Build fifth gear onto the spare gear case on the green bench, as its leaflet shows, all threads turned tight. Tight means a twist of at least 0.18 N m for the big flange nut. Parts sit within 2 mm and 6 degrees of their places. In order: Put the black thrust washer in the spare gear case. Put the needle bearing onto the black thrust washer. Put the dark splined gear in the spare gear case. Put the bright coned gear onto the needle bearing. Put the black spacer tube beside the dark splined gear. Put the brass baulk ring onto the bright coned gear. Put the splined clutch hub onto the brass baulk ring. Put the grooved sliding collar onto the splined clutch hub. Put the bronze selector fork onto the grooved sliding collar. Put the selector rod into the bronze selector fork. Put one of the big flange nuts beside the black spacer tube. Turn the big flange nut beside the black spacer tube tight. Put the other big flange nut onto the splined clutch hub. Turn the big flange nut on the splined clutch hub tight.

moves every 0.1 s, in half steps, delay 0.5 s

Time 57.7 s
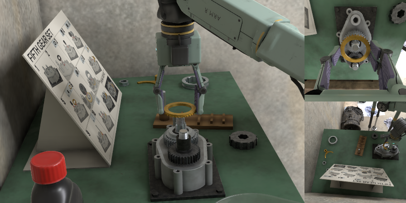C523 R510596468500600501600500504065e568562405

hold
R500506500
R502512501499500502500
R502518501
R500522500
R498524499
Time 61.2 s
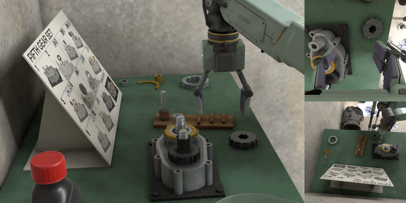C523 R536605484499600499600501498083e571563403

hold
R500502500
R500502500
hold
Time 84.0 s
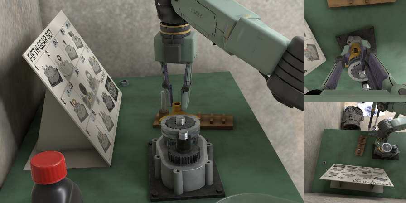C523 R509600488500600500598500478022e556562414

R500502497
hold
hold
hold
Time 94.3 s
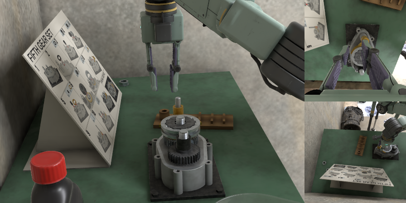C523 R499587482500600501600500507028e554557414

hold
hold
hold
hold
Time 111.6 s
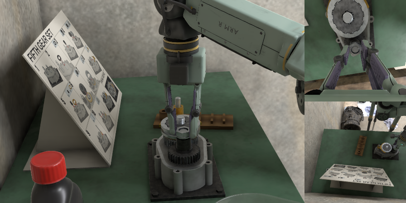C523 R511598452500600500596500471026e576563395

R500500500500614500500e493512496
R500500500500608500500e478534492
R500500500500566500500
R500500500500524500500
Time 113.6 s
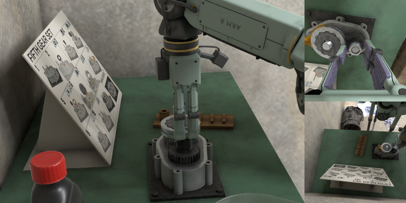C523 R511598452500600500525500403039e578560396

R500500500502386501500e497508497
R500500500502384501500e503500500
R500500500500384500500e502496501
R500500500500386500500e497502500
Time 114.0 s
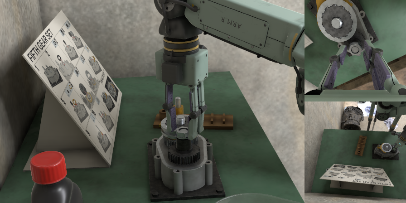C523 R511598452500600500590500457039e579559396

R500500500500386500500e498504499
R500500500500386500500e502496501
R500500500500386500500e500498500
R500500500500386500500e498504499
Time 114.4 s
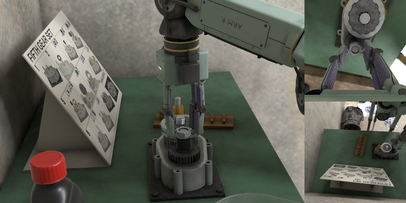C523 R511598452500600500591500542039e579559396

R500500500500384500500e501502498
R500500500500384500500e502498501
R500500500500384500500e498502499
R500500500500384500500e498502499
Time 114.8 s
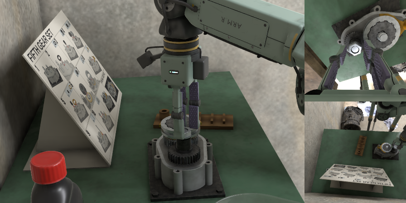C523 R511598452500600500528500596039e579559396

R500500500500384500500e502496501
R500500500500386500500e500500500
R500500500500392500479e497506497
R500500500500432500500e495510496
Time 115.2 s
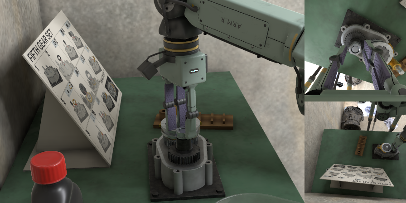C523 R511598452500600500444500583039e579559396

R500502500
hold
R500502500500500500500
hold
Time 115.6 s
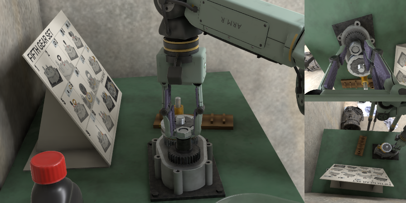C523 R511598452500600500401500511039e579559396

hold
R500502500500550500500
R500502500500598500500e485524493
R500502500500612500490e500502500
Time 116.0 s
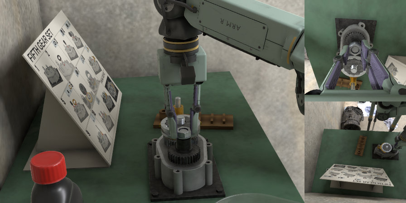C523 R511598452500600500400500491027e578560396

R500502500500614500500e503498500
R500502500500616500500e500500500
R500502500500616500500e497506497
R500502500500614500500e498504499
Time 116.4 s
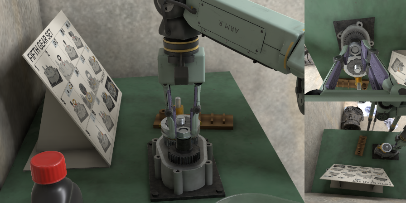C523 R511598452500600500401500516026e577563395

R500502500500616500500e503498500
R500502500500616500500e500500500
R500502500500614500500e500502500
R500502500500616500500e502498501
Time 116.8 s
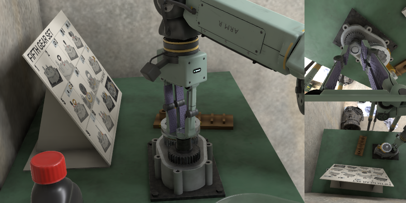C523 R511598452500600500448500586026e576563395

R500502500500616500500e503500500
R500502500500616500500e501500498
R500502500500616500500e503498500
R500502500500616500500e497506497
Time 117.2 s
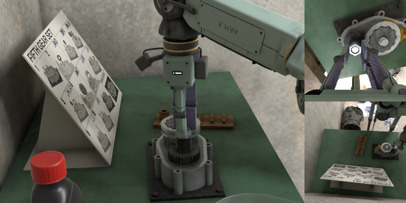C523 R511598452500600500533500594026e576563395

R500502500500612500500e497508497
R500502500500616500500e502498501
R500502500500614500500e502498501
R500502500500616500500e501502498
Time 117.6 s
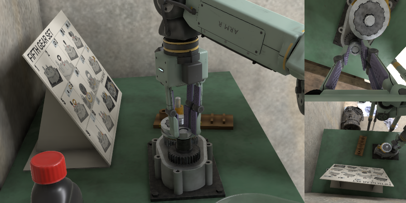C523 R511599452500600500594500535026e576563395

R500502500500616500500e500500500
R500502500500616500500e500502500
R500502500500616500500e500500500
R500502500500614500500e488518495
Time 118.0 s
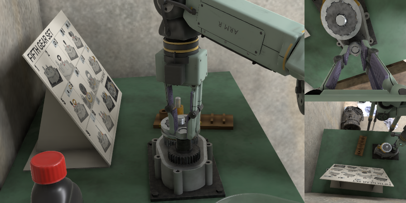C523 R511599452500600500587500452026e576563395

R500502500500604500500e491516495
R500502500500568500500e500502500
hold
R500502500500504500500
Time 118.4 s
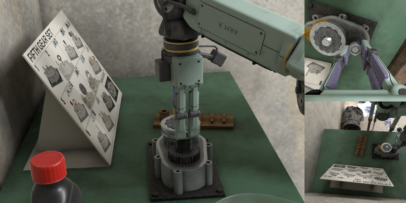C523 R511599452500600500518500402026e576563395

hold
R500502500500500500513
hold
R500502500500498500500
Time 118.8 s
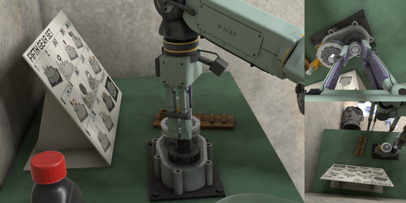C523 R511599452500600500458500409026e575565394

hold
hold
hold
R500498500500492500500
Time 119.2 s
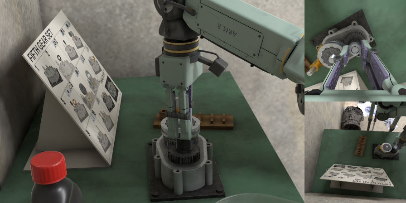C523 R511599452500600500457500410028e575565394

R500498500500452500500
R500500500500408500500
R500500500500390500500e515476507
R500500500500386500500e506492502
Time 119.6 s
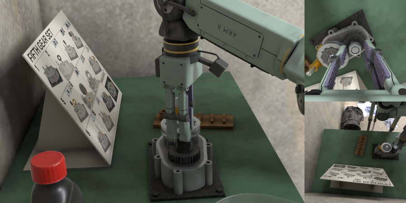C523 R511599452500600500458500409039e575565394

R500500500500384500500e503498500
R500500500500386500500e498504499
R500500500500384500500e498504499
R500500500500384500500e501500498
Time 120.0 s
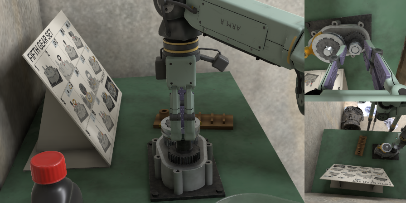C523 R511599452500600500503500400039e578560396

R500500500500384500500e501502498
R500500500500384500500e498502499
R500500500500386500500e502498501
R500498500499384502500e502498501
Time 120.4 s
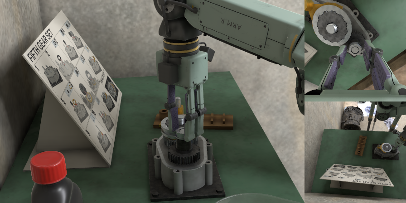C523 R511599452500600500579500438039e579559396

R500500500500384500500e498504499
R500500500500388500500e498502499
R500500500500386500500e500498500
R500500500500386500500e500500500
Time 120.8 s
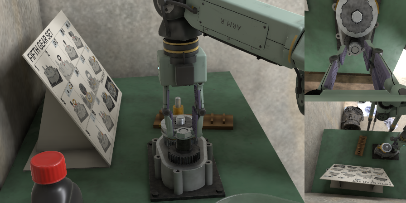C523 R511599452500600500598500520039e579559396

R500500500500384500500e500500500
R500500500500384500500e500500500
R500500500500386500500e500500500
R500500500500386500500e498504499
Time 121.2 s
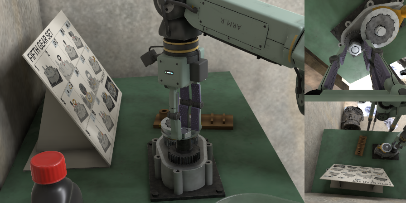C523 R511599452500600500548500588039e579559396

R500500500500384500500e500500500
R500500500500386500500e502498501
R500500500500384500500e500500500
R500500500500394500479e498502499
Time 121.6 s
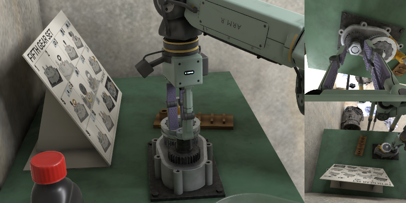C523 R511599452500600500463500593039e579559396

R500500500500432500500
R500502500e500502500
hold
hold
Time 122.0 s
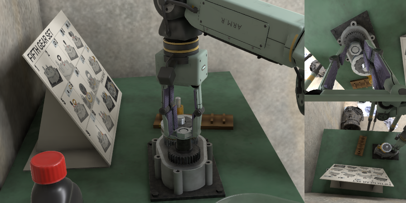C523 R511599452500600500405500532039e579559396

hold
R500500500500548500500
R500502500500596500500e482530490
R500502500500616500500e494508498
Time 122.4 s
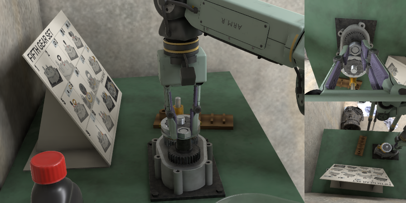C523 R511599452500600500400500491027e579559396

R500502500500616500500e496504499
R500502500500616500500e497506497
R500502500500614500500e501502498
R500502500500616500500e502498501
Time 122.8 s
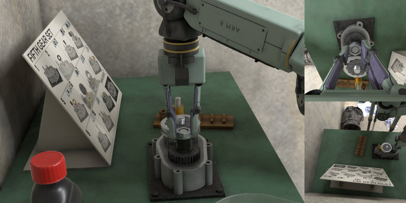C523 R511599452500600500401500516026e578562395

R500502500500616500500e504496501
R500502500500614500500e497506497
R500502500500616500500e497506497
R500502500500614500500e503498500
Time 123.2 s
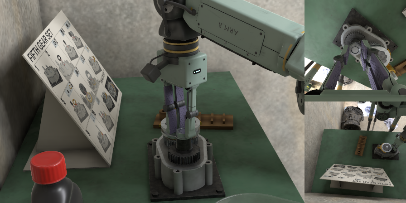C523 R511599452500600500448500586026e576563395

R500502500500616500500e503500500
R500502500500616500500e503500500
R500502500500614500500e503498500
R500502500500614500500e498502499
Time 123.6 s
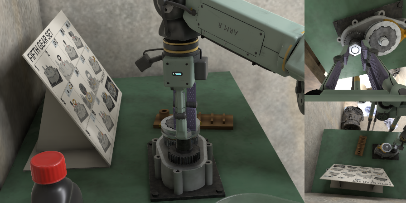C523 R511599452500600500533500595026e576564395

R500502500500616500500e500502500
R500502500500614500500e504496501
R500502500500612500500e498504499
R500502500500616500500e497506497
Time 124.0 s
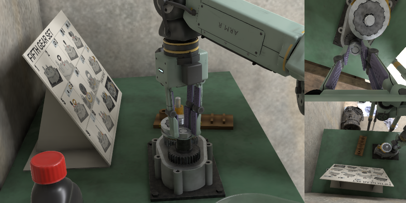C523 R511599452500600500593500536026e576563395

R500502500500614500500e500500500
R500502500500616500500e502498501
R500502500500614500500e504496501
R500500500500614500500e494510498
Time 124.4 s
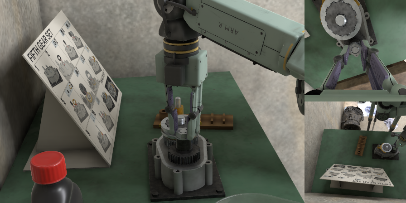C523 R511599452500600500587500451026e576563395

R500500500500606500500
R500500500500566500500e480530493
R500500500500524500500
hold
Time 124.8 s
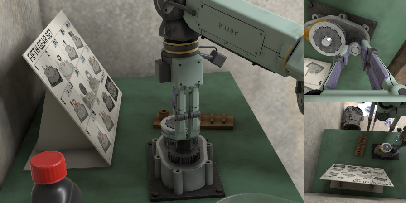C523 R511599452500600500519500402026e576564395

hold
R500500500500500500513
hold
hold
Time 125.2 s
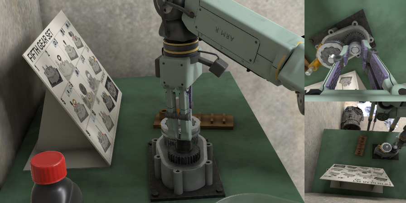C523 R511599452500600500458500409026e573568394

hold
R500500500500492500500
R500500500500452500500
R500500500500412500500e535450511
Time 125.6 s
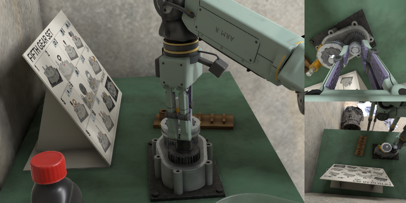C523 R511599452500600500457500410029e573568394

R503500500500394500500e532452514
R500500500500390500500e515476507
R500500500500390500500e504494501
R500500500500388500500e500500500
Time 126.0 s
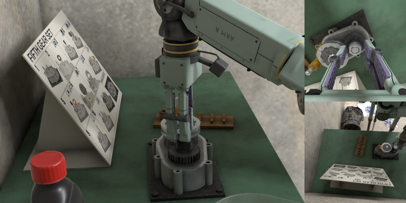C523 R511599452500600500464500407040e573568394

R500500500500388500500e503500500
R500500500500390500500e500500500
R500500500500390500500e501500498
R500500500499390502500e500500500
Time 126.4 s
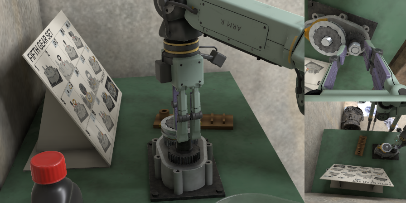C523 R511599452500600500541500409040e579560396

R500500500499388502500e502498501
R500498500500392500500e503498500
R500498500502392501500e502498501
R500500500500390500500e500500500
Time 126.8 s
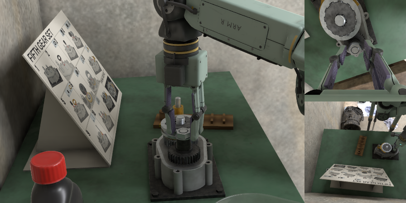C523 R511599452501600500595500470040e579559396

R500500500500390500500e497506497
R500500500500392500500e497506497
R500500500500390500500e497504497
R500500500500388500500e498502499
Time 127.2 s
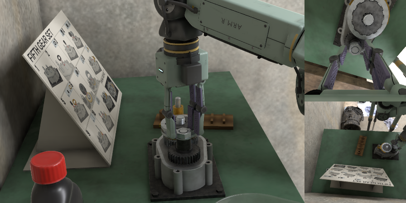C523 R511599452500600500586500551040e579559396

R500500500500390500500e500500500
R500500500500398500479e500502500
R500502500500436500500
R500502500500480500500e498504499
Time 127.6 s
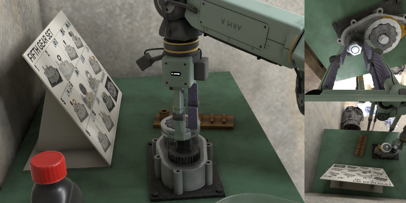C523 R511599452500600500520500598040e579559396

R500502500
R500500500500500500500
hold
hold
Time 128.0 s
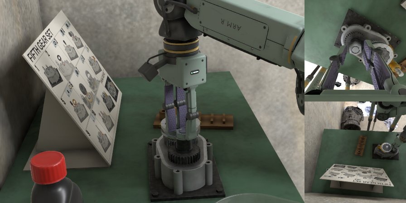C523 R511599452500600500446500584036e579560396

R500500500500546500500
R500500500500592500500e484526491
R500500500500608500500e495508496
R500500500500608500500e498504499
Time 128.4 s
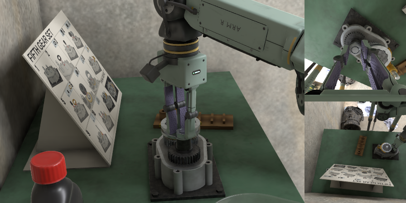C523 R511599452500600500442500582027e578560396

R500500500500610500490e498504499
R500500500500610500500e503498500
R500500500500610500500e504496501
R500500500500612500500e500502500
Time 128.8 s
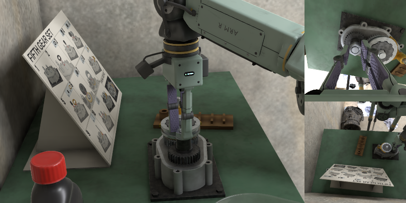C523 R511599452500600500483500599026e576563395

R500500500500608500500e498504499
R500500500500610500500e500498500
R500500500500610500500e502496501
R500500500500608500500e499500502
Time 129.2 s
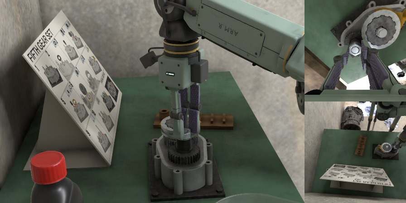C523 R511599452500600500562500578026e576564395

R500500500500608500500e497502500
R500500500500610500500e500498500
R500500500500610500500e502496501
R500500500500608500500e499500502
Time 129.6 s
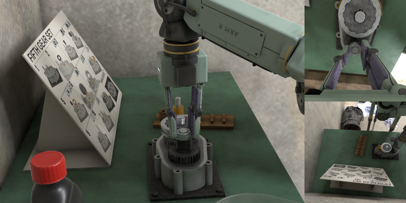C523 R511599452500600500600500507026e576564395

R500500500500608500500e497502500
R500500500500604500500e502496501
R500500500500588500500e498502499
R500498500499562502500
